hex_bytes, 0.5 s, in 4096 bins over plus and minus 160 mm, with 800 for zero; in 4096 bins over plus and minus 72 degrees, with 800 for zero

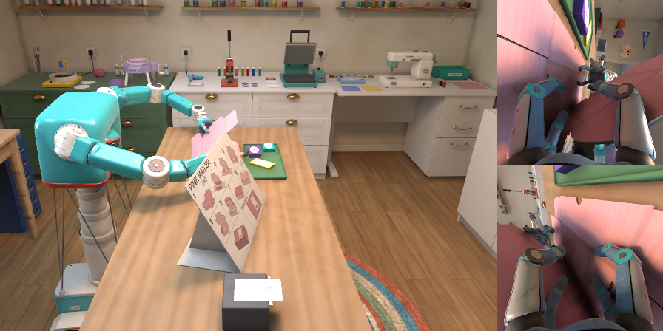R -112 738 1617, -19 48 86, -61 63 -49, 59, tips 0 -36 123, 36 0 123, 0 36 123, -37 0 123. L -166 713 1806, 41 24 -88, 75 -63 18, 58, tips 0 36 124, 36 0 123, 0 -36 123, -36 0 123. Base. Camera 773, 0 43 90, 100 -1 0

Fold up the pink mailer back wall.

8008008008008008004C480080080080080080080080E7F48008008008008008008008008008658008107F28008008008007EF800800800800800800800
